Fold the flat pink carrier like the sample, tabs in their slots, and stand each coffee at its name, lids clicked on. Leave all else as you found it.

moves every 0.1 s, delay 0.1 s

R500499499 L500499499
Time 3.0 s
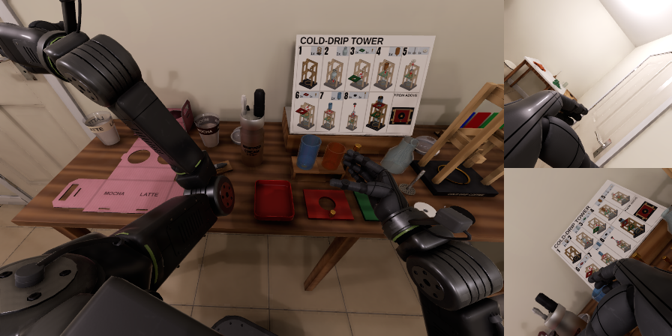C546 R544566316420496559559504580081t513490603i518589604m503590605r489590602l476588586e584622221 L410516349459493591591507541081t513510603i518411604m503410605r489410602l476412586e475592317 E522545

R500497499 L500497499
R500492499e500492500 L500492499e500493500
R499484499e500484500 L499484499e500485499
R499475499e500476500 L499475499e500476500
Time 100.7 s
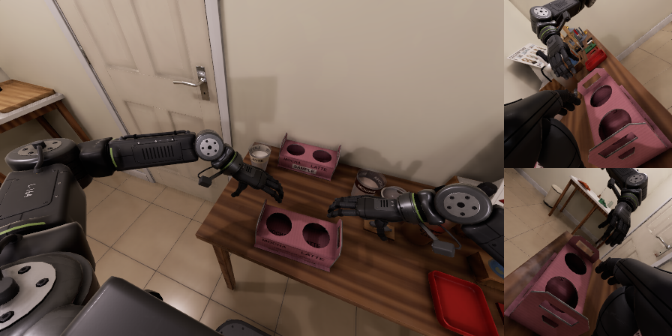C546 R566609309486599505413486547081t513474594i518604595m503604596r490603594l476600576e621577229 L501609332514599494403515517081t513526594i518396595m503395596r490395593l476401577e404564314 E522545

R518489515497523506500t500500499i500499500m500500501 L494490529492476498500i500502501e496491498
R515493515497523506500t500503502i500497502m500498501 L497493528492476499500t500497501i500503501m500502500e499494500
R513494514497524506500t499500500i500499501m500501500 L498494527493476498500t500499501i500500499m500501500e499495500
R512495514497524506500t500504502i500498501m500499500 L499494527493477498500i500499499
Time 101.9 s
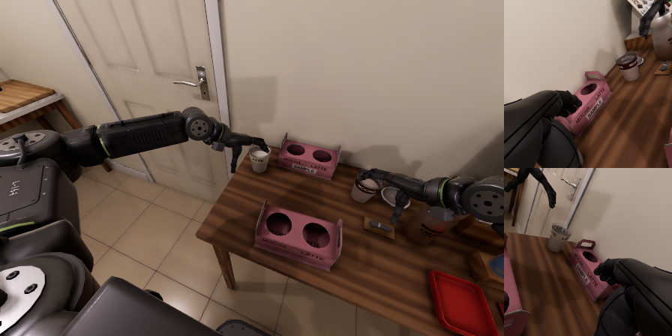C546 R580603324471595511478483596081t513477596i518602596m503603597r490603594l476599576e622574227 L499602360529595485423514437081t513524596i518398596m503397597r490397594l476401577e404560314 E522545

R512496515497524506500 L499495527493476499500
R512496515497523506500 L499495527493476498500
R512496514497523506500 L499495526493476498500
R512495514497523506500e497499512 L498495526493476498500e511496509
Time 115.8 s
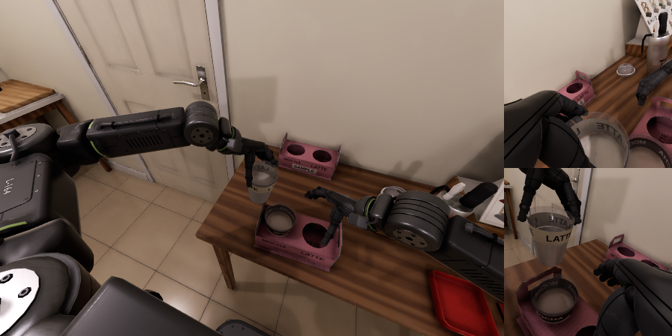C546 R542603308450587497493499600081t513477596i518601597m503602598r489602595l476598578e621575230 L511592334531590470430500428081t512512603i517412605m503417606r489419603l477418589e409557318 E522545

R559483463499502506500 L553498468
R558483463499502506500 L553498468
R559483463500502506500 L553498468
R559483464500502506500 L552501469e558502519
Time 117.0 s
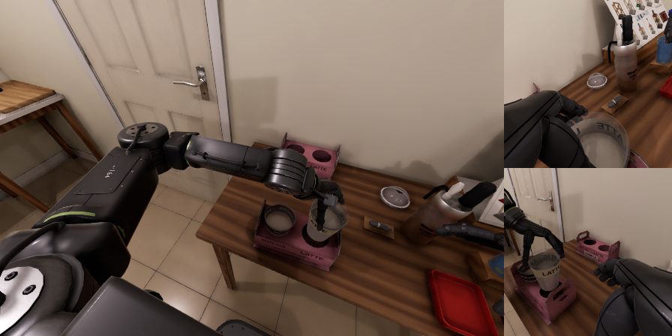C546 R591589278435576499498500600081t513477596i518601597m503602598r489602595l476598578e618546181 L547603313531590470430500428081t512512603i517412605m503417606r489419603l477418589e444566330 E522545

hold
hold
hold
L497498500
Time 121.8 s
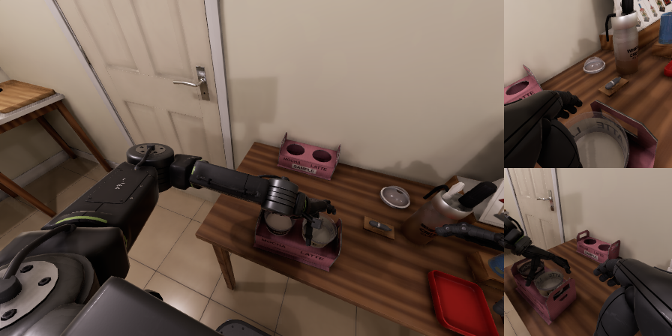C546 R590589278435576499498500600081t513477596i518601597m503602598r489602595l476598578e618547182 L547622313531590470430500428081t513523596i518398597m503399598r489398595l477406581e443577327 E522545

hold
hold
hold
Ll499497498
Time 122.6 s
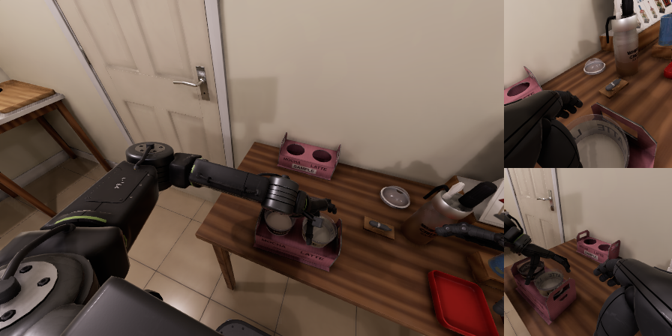C546 R590589278435576499498500600081t513477596i518601597m503602598r489602595l476598578e618547182 L547618313531590470430500428081t513523596i518399597m503398598r489398595l476403578e442574328 E522545

L461471516l500499499
L448480523e445475491
L439488527
L435492528
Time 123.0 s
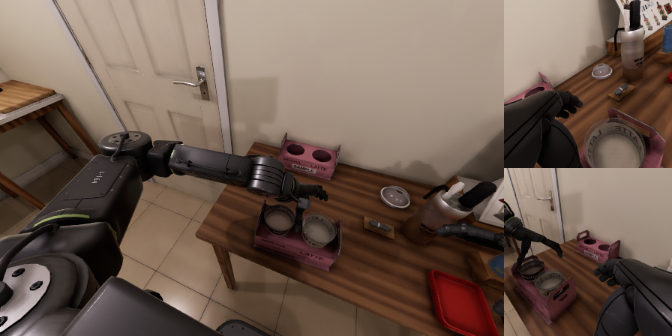C546 R590589278435576499498500600081t513477596i518601597m503602598r489602595l476598578e618547182 L534609319531590470430500428081t513523596i518399597m503398598r489398595l476401577e426566326 E522545

L434493528
L434493528
L435493528
L435493529
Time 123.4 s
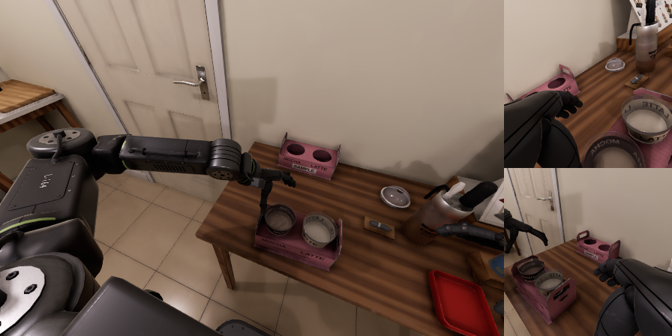C546 R590588278435576499498500600081t513477596i518601597m503602598r489602595l476598578e619547181 L515606327531590470430500428081t513523596i518399597m503398598r489398595l476401577e410562318 E522545

L435493529
L437492528
L452494521
L473496511
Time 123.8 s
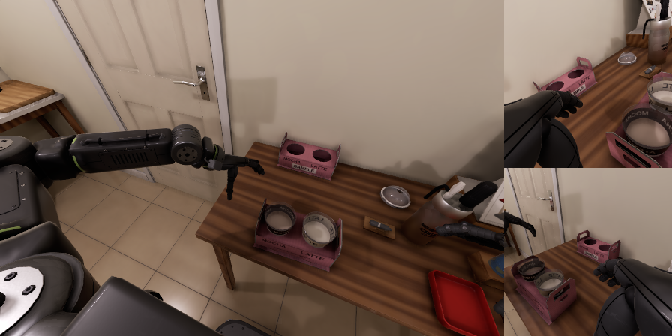C546 R590588278435576499498500600081t513477596i518601597m503602598r489602595l476598578e619547182 L491604339531590470430500428081t513523596i518399597m503398598r489398595l476401577e392557303 E522545

hold
L498500500
R500500499
hold
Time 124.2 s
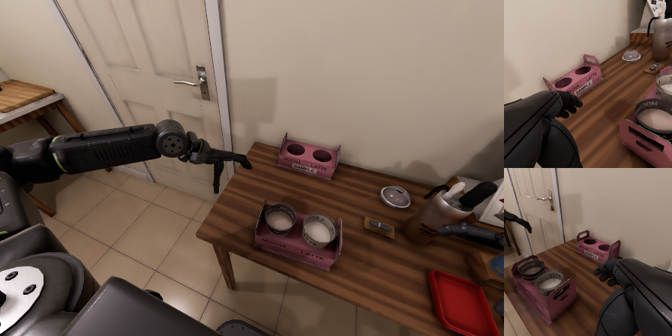C546 R590589278435576499498500600081t513477596i518601597m503602598r489602595l476598578e619547182 L487603341531590470430500428081t513523596i518399597m503398598r489398595l476401577e391557302 E522545

B500498499
B502492497
B505481492
B509469487
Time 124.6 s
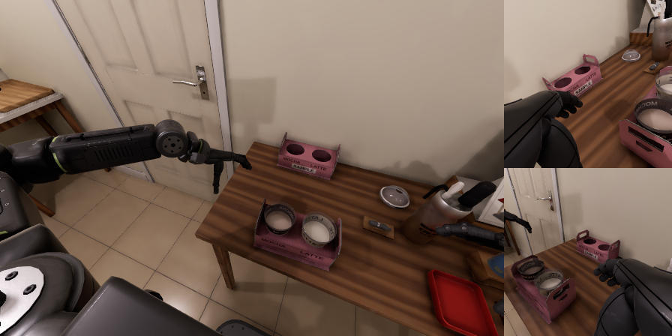C546 R591588278436577499498500600081t513477596i518601597m503602598r489602595l476598578e621547181 L488604341531590470430500428081t513523596i518399597m503398598r489398595l476401577e395557302 E522545

B511458483
B513449479
B515441476
B516436474
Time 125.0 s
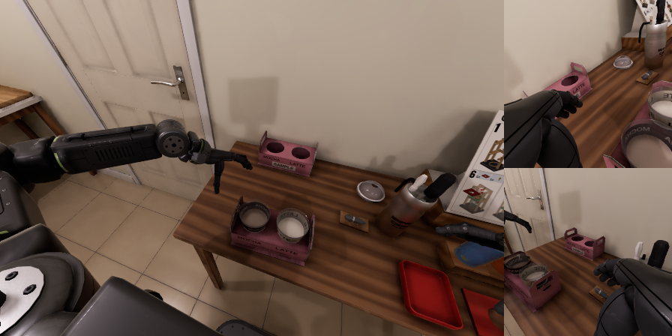C546 R591589278435576499498500600081t513477596i518601597m503602598r489602595l476598578e622547180 L488604340531590470430500428081t513523596i518399597m503398598r489398595l476401577e396557302 E522545

B516434473
B516434473
B516435474
B515439475
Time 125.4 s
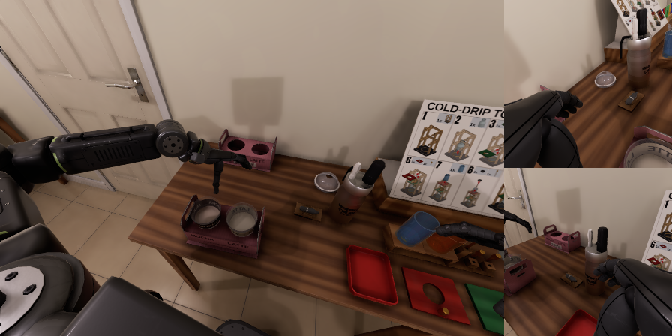C546 R590589278435576499498500600081t513477596i518601597m503602598r489602595l476598578e622547180 L487603340531590470430500428081t513523596i518399597m503398598r489398595l476401577e395557302 E522545

B514445477
B512454481
B510463485
B507474489
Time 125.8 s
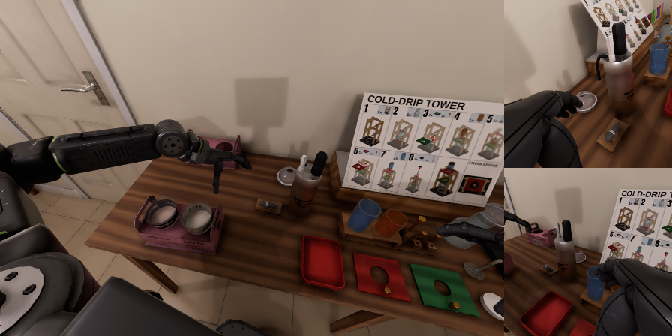C546 R590589278435576499498500600081t513477596i518601597m503602598r489602595l476598578e619546181 L487603341530590470430500428081t513523596i518399597m503398598r489398595l476401577e392557302 E522545

B504486494
hold
hold
hold
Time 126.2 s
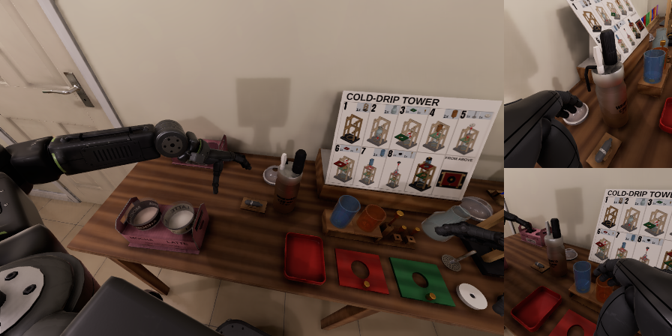C546 R590589278435576499498500600081t513477596i518601597m503602598r489602595l476598578e618547182 L486603341531590470430500428081t513523596i518399597m503398598r489398595l476401577e390557302 E522545

hold
hold
hold
hold
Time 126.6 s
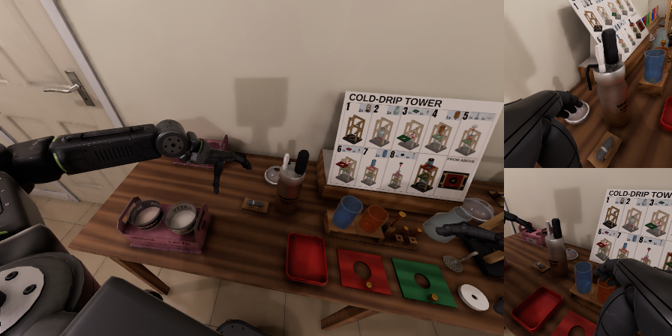C546 R590589278435576499498500600081t513477596i518601597m503602598r489602595l476598578e619547182 L487603341531590470430500428081t513523596i518399597m503398598r489398595l476401577e391557302 E522545

hold
L509504517501501501500
L519508535502501502500
L528512550503502503500
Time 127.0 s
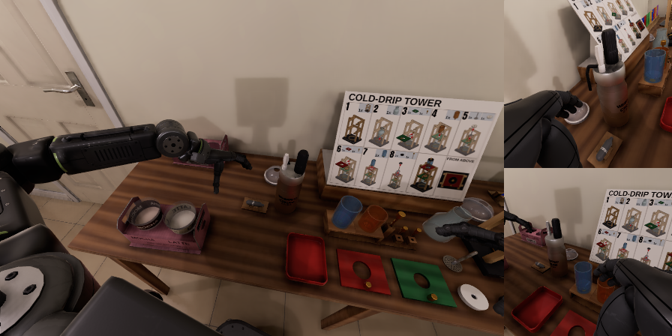C546 R590588278435576499498500600081t513477596i518601597m503602598r489602595l476598578e619547182 L489604343530591470430500429081t513523596i518399597m503398598r489398595l476401577e395558306 E522545

L531514555503502503500
L531514555503502503500
L531513555504502502500e548508534
L530513555504502502500
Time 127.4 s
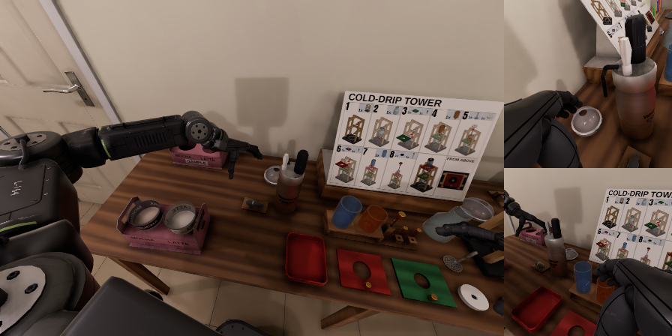C546 R590589278435576499498500600081t513477596i518601597m503602598r489602595l476598578e619547181 L497608359527592471428499431081t513523596i518399597m503398598r489398595l476401577e405561315 E522545

L529512552504501503500
L520509537503501502500
L511504519
hold
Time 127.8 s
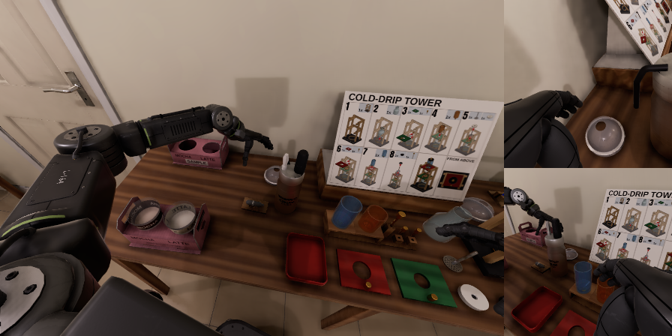C546 R590589278435576499498500600081t513477596i518601597m503602598r489602595l476598578e618546181 L507613377523594474426499432081t513523596i518399597m503398598r489398595l476401577e423564325 E522545

hold
hold
L499500500
L507509504
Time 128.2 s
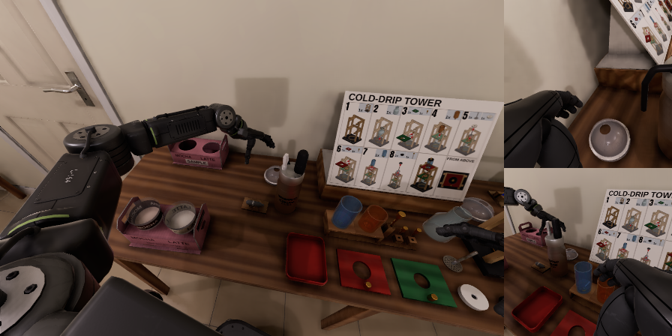C546 R590588278435576499498500600081t513477596i518601597m503602598r489602595l476598578e619546181 L508613377523594475426500432081t513523596i518399597m503398598r489398595l476401577e423564325 E522545

L521524509
L533539514
L540547517
L537549516
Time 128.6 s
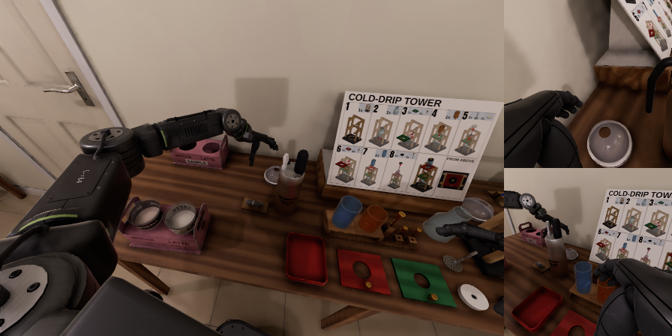C546 R590588278435576499498500600081t513477596i518601597m503602598r489602595l476598578e619546181 L515621381523594474426500432081t513523596i518399597m503398598r489398595l476401577e435570328 E522545

L529547511
L518543506
L508539502
L502530501
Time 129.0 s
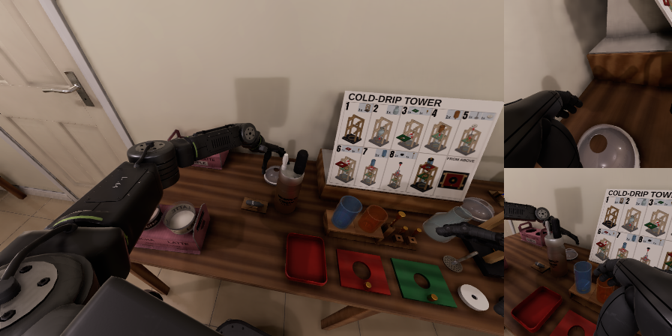C546 R590589278435576499498500600081t513477596i518601597m503602598r489602595l476598578e618546181 L523635384523594474426500433081t513523596i518399597m503398598r489398595l476401577e446577327 E522545

L500518500
hold
hold
L499500499
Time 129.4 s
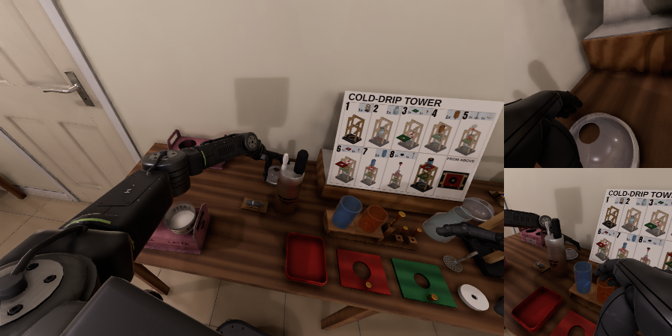C546 R590589278435576499498500600081t513477596i518601597m503602598r489602595l476598578e618546181 L524643385523594475426500432081t513523596i518399597m503398598r489398595l476401577e451581326 E522545

hold
Lt500498502i500502502m500502502r500504502l500502502
Lt500492505i500508505m500508505r500509506l500507506
Lt500488507i500512507m500512507r500512507l500510508
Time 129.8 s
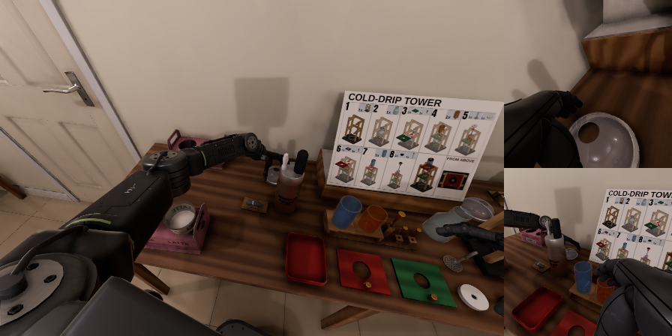C546 R590588278435576499498500600081t513477596i518601597m503602598r489602595l476598578e618546181 L524643385523594475426500432081t513522597i518400598m503399599r489400596l476402578e451581326 E522545

Li500513507m500512506r500512505l500510508
Lt500492503i500512504m500512503r500511502l500510506
Lt500494502i500504502m500504501r500505500l500504503
Li500503500m500505500r500504500l500503502
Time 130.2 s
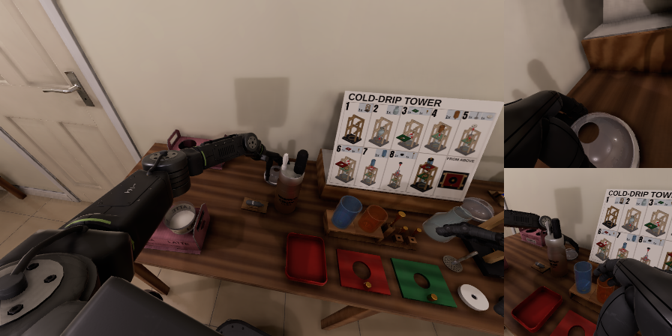C546 R590589278435576499498500600081t513477596i518601597m503602598r489602595l476598578e618546181 L524643385523594475426500432081t513510603i518415605m503414605r489414602l476416588e451581326 E522545

Lt500498501i500502500
Li500504500
Lt500498500i500498499m500501500r500503500l500502501
Lt500491502i500498499m500501500
